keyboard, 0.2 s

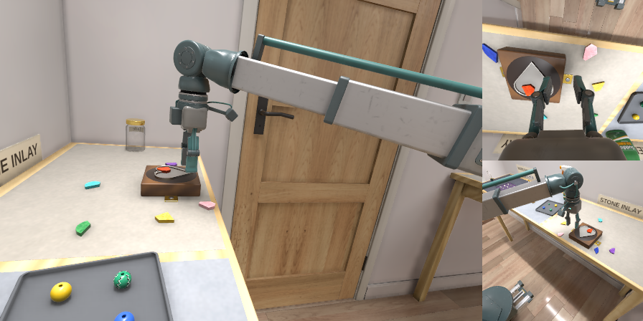R -102 187 580, 0 100 0, 40 0 -92, 39. Base. Camera 1227, 3 28 96, 99 -12 0

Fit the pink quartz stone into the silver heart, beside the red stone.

> d24 f18 s22 e3
